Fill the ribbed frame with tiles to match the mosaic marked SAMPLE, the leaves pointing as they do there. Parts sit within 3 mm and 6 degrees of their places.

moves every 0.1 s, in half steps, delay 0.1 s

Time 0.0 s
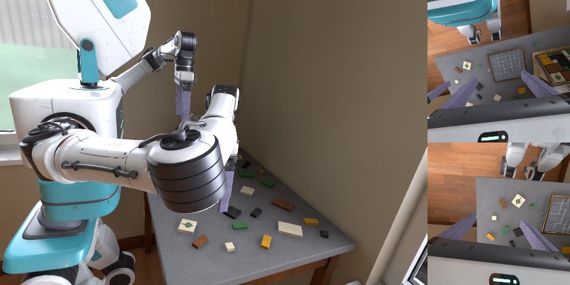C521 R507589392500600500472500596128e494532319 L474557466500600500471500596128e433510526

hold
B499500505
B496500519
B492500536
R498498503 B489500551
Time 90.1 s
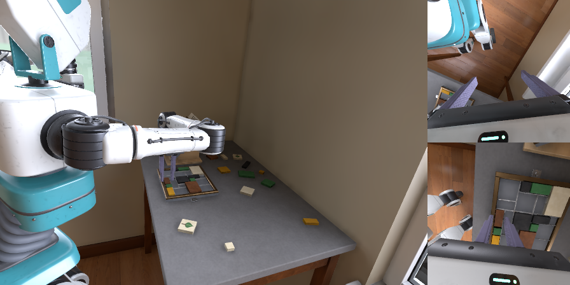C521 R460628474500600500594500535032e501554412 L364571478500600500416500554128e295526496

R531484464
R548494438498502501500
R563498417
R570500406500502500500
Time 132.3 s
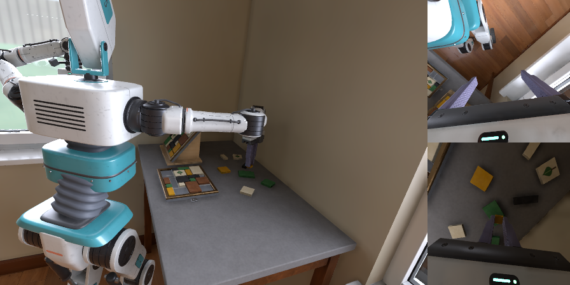C521 R552622514501600500567499574023e535549441 L354570508500600500403500523128e282526503

R384502456500528502500
R384502456500528504500
R384502456498528504500
R384502456498530504500
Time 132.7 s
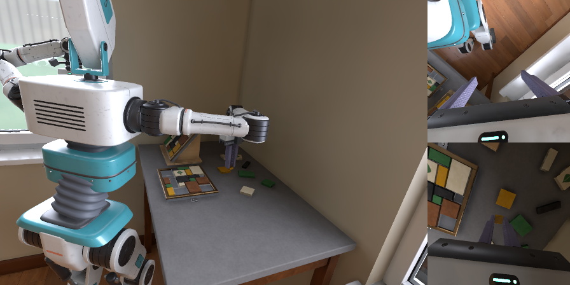C521 R526622504501600501581498558023e536549430 L354570508500600500403500523128e282526503

R386500458500530502500e502496496
R406506465500524502500e502496506
R431516474498516502500e501500512
R461518486498508502500
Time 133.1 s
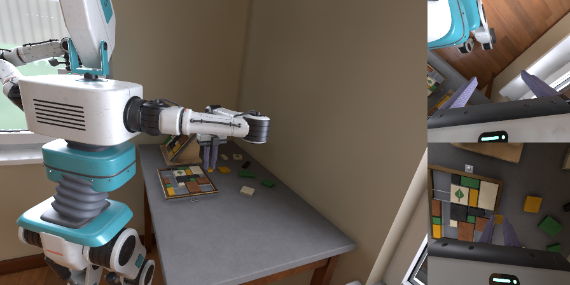C521 R503622495501600501592498540023e536549428 L354570508500600500403500523128e282525503

R484512495500504502500
R494508498
hold
R500502500
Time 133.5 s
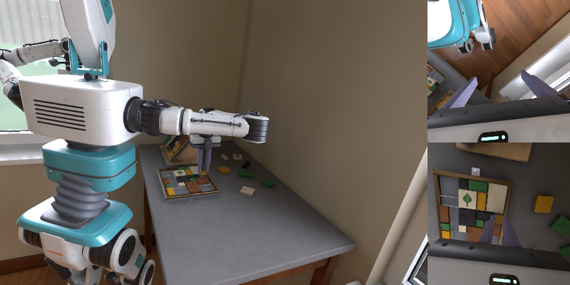C521 R498625493500600500593500536023e536549429 L354570508500600500403500523128e282526503

R500502502
hold
hold
R500508500
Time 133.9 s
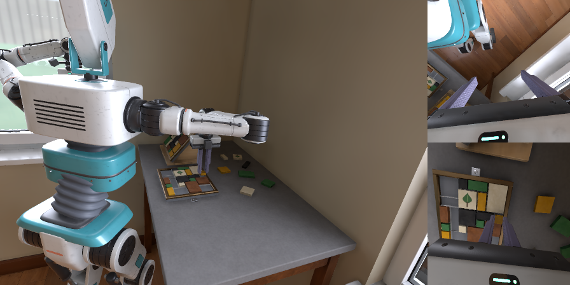C521 R497626493500600500593500536023e536549430 L354570508500600500403500523128e282526503

R500516500
R502518502
R502516502
R500510500
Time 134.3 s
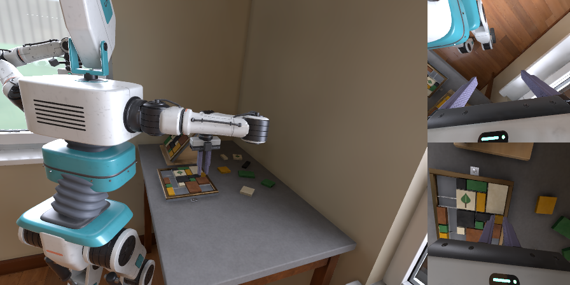C521 R498628493500600500593500536023e536550430 L354570508500600500403500523128e282526503

hold
hold
R500502500500500500510
R500502500500500500509
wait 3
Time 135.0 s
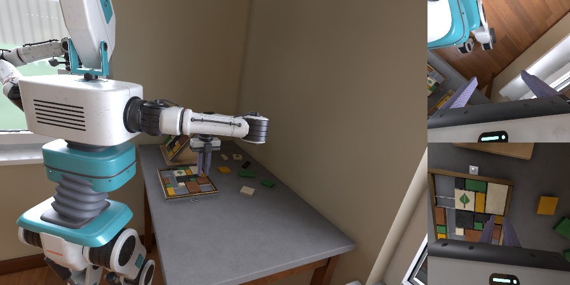C521 R498629493500600500593500536023e536550430 L354570508500600500403500523128e282526503

R498500500
hold
hold
hold
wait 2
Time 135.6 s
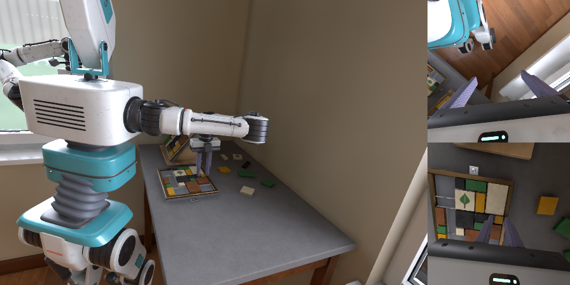C521 R498629494500600500593500536032e536550430 L354570508500600500403500523128e282526503

R504484500
R512468501500498500538
R528474499500494500500
R548488500500490500500
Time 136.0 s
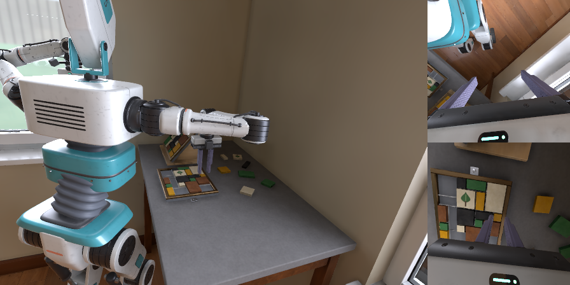C521 R499625494500600500593500537032e536549429 L354570508500600500403500523128e282526503

R580498500500484500500
R608500502500480500500
R618500502500478500500
R618500502500478498500
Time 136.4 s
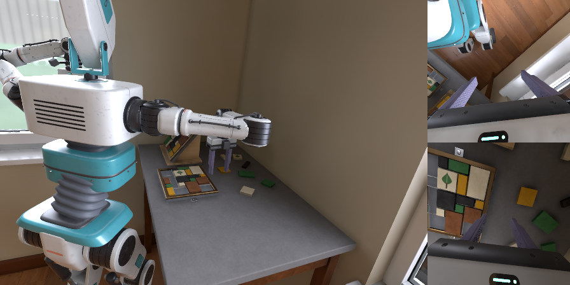C521 R519624494500600500587500549070e536549422 L354570508500600500403500523128e282526503

R616500502500478498500
R618500502500476498500
R618500502500476498500
R618500502500478498500
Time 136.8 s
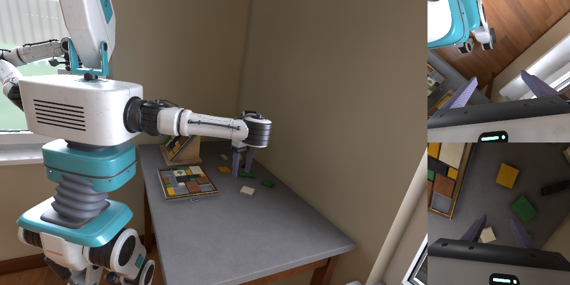C521 R545624494499600500578500563070e535549420 L354570508500600500403500523128e282526503

R618500502500478498500
R612502502500478498500e502496544 Le500500500
R588508503500482498500
R560512503500486496500
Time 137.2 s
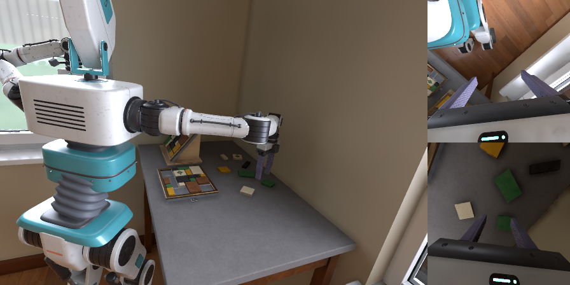C521 R570625494499600500567501575070e536549427 L354570508500600500403500523128e282526503

R532516502
R512514503
hold
R500504502
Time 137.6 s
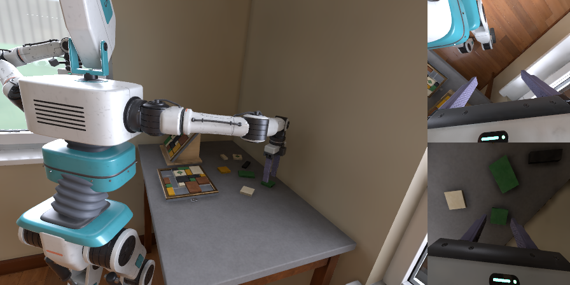C521 R576628495500600500563500578070e536550432 L354570508500600500403500523128e282526503

hold
R500500500
hold
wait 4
R498512500
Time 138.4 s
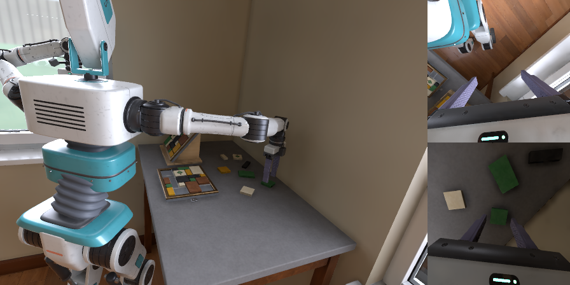C521 R576628495500600500563500578070e536550432 L354570508500600500403500523128e282526503

R498524500
R498524500
R500518500
R500510500
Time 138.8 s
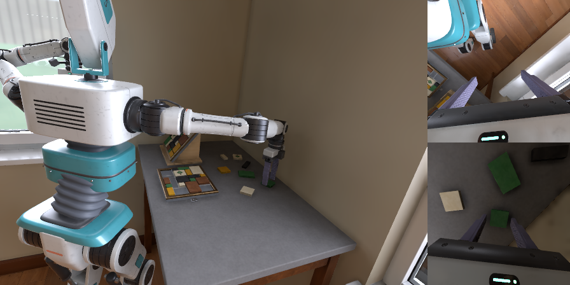C521 R576632495500600500563500577070e536550432 L354570508500600500403500523128e282526503

hold
hold
R500500502500500500472
hold
hold
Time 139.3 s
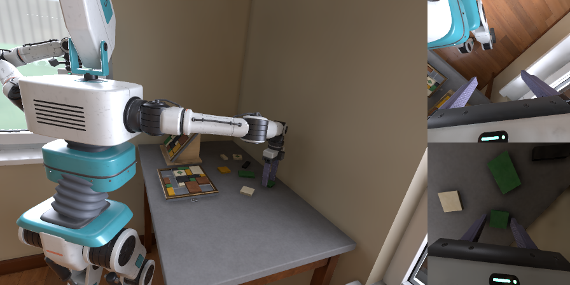C521 R576633495500600500563500578070e536551433 L354570508500600500403500523128e282526503

hold
hold
hold
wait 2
R496484500
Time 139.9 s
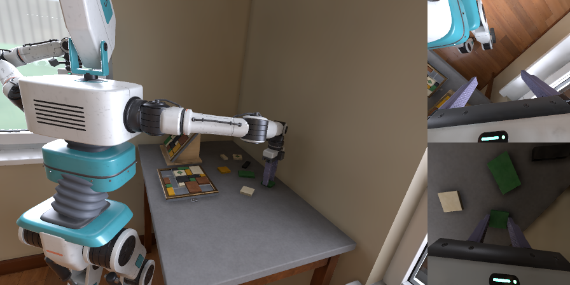C521 R576633495500600500563500578051e536551433 L354570508500600500403500523128e282526503

R488466499500498500500
R472460499500492500500
R452462500500488502500
R420468502500480502500
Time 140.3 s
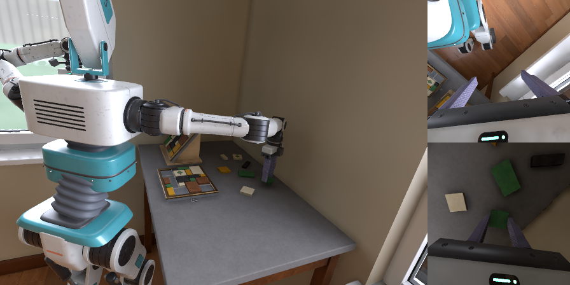C521 R574628495501600500562499578051e536549430 L354570508500600500403500523128e282526503

R390476500500472502500
R380486500500470500500
R378494500498470502500
R380500502498470502500
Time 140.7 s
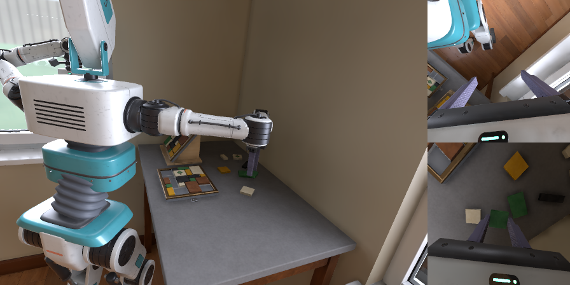C521 R551622495501600501545499589051e535549421 L354570508500600500403500523128e282526503

R378502502500470502500
R378502500500470504500
R378500502500470504500
R378500502498470502500
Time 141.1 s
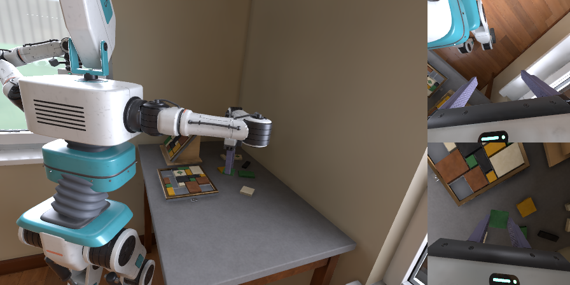C521 R528622495501600500526499597051e535549421 L354570508500600500403500523128e282526503

R378502500498470502500e502496548 Le502500500
R378500502500468502500
R380498502500468502500
R378500500500470502500
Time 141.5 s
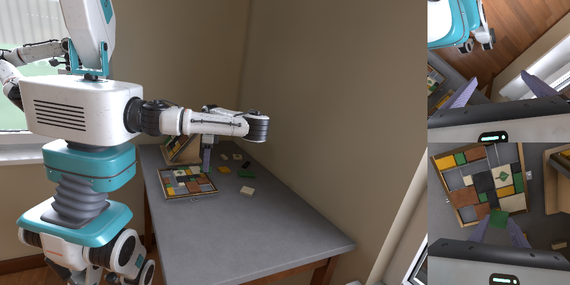C521 R497622495501600500500500600051e536548431 L354570508500600500403500523128e282526503

R378502502500470502500
R378500502500470502500e472500611
R384500500500472502500e462494612
R410508499500478502500
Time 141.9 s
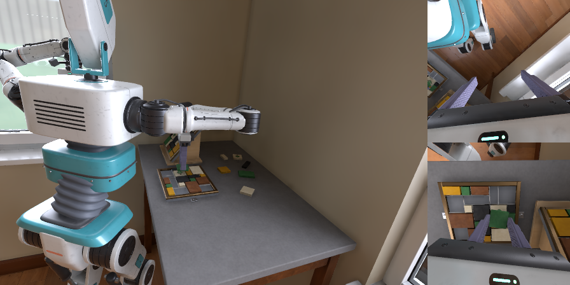C521 R470622495501600500476500597051e532549454 L354570508500600500403500523128e282526503

R440516501500484502500
R468516500500492502500
R488510501
R498506502
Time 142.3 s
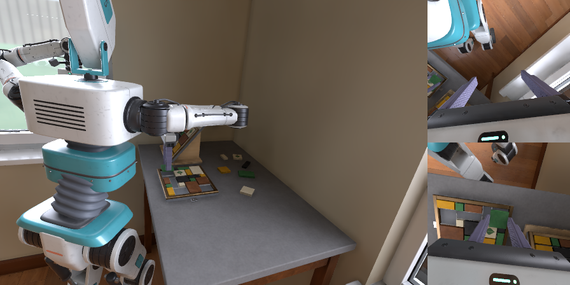C521 R456624495500600500464500593051e525550469 L354570508500600500403500523128e282526503

R500504500
hold
hold
hold
R502510498
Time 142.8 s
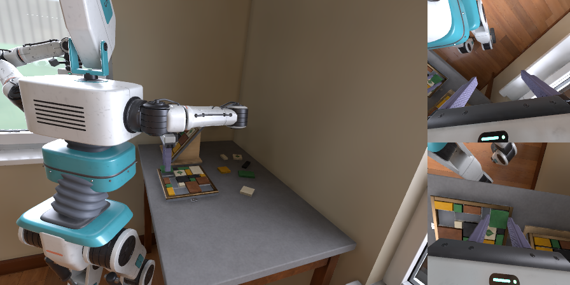C521 R455626496500600500464500593051e525551469 L354570508500600500403500523128e282526503

R502518498
R500520500
R500518500
R500512500
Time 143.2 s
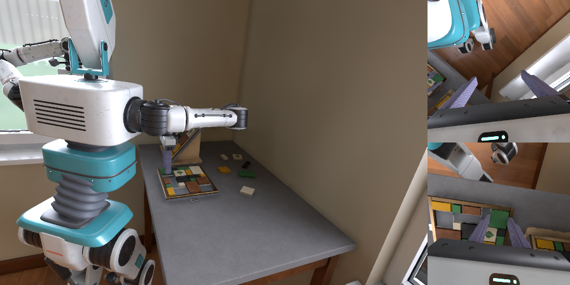C521 R456629495500600500464500593051e525552469 L354570508500600500403500523128e282526503

hold
hold
R500502498500498500510
R500500500500498500509
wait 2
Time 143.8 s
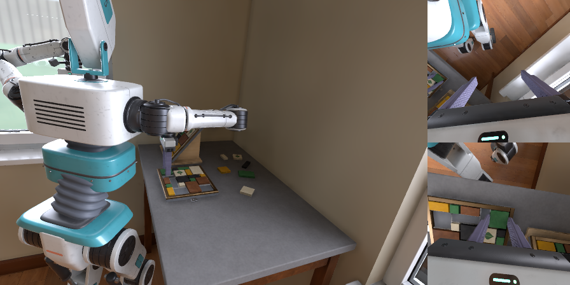C521 R455630496500600500464500593051e525553469 L354570508500600500403500523128e282526503

hold
hold
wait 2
R504482502
R510466507500500500510
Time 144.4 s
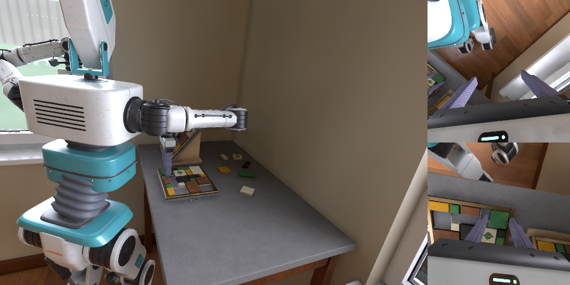C521 R455630495500600500464500593060e525553469 L354570508500600500403500523128e282526503

R523472517
R541486528
R572494540
R600498547500498500500
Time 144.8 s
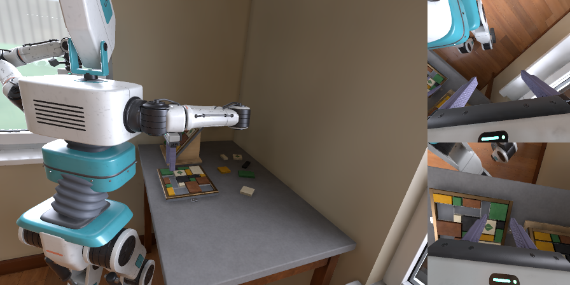C521 R461625499500600500464500593070e527550465 L354570508500600500403500523128e282526503

R614500544
R618502538500498498500
R618502534500496498500e514492455
R616500536
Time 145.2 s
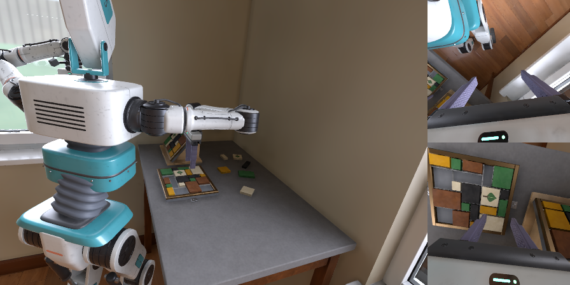C521 R485624509500600500462500593070e533550451 L354570508500600500403500523128e282526503

R614498542500498498500
R612500550500498498500
R601502565500496498500
R588500583
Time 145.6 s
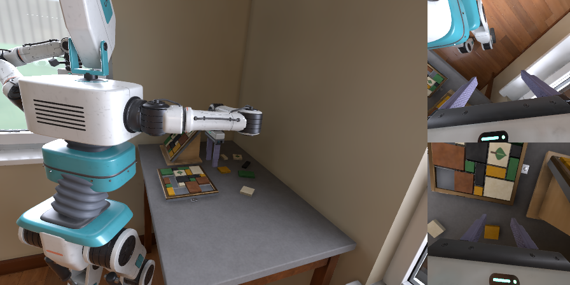C521 R507624516499600500461500592070e534549447 L354570508500600500403500523128e282526503

R567500600502498498500
R544500610502498498500
R520500611
R504500608500496496500
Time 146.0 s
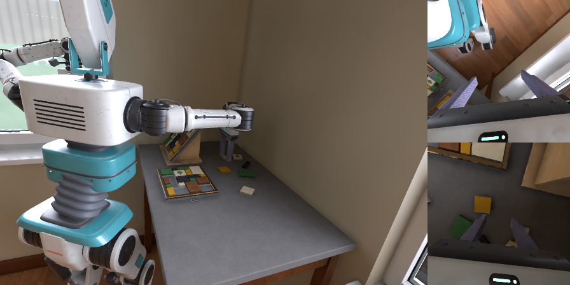C521 R526624538499600499459500591070e528550464 L354570508500600500403500523128e282526503

R495506594
R488514571502498498500
R490516546
R493516522
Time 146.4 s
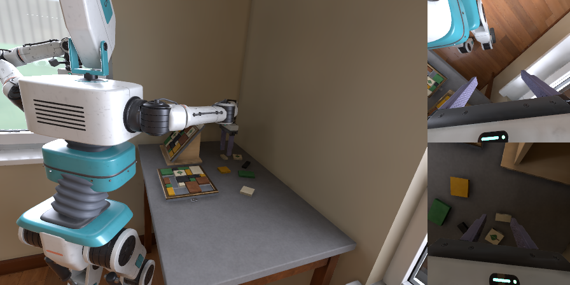C521 R526626558499600499458500591070e512552485 L354571509500600500403500523128e282525503

R498510508
R500504504
hold
hold
